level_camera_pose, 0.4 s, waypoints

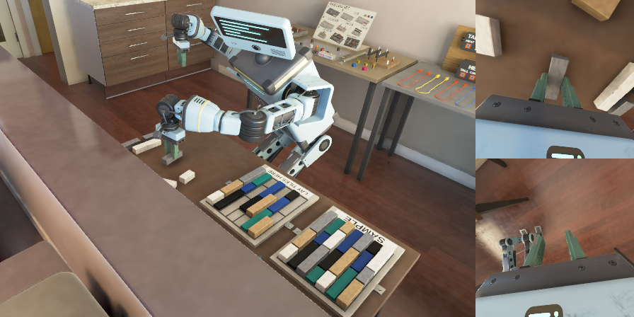R -254 676 1801, 0 100 -1, -48 1 88, 41. L -215 805 1151, 0 100 0, -81 0 59, 27. Base. Camera 842, 3 58 82, 100 -6 0
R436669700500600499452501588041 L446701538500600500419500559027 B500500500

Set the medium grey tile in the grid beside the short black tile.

R437669700 L458688533500600500420500560020
